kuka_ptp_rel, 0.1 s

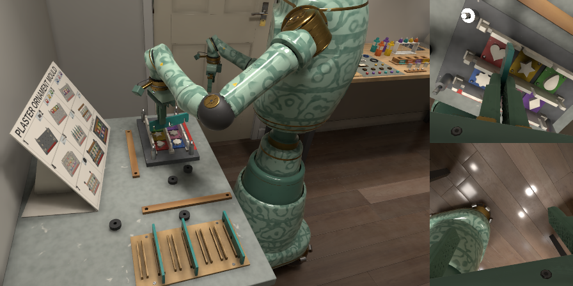R joints 7 5 22 102 134 135 109, 356 -384 -9, 0 0 -100, 0 -100 0, 110. L joints 53 40 -56 103 104 -125 -45, 448 218 120, -2 0 -100, 65 -76 -1, 5. Torso joints 376. Base. Camera 201 1098 679, 6 -82 -58, -99 -13 8

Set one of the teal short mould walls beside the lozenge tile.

L: PTP_REL {A1 1.54, A2 -4.41, A3 -0.81, A4 -4.04, A5 -0.96, A6 -0.41, A7 -3.14}
L: GRIP(0.0)
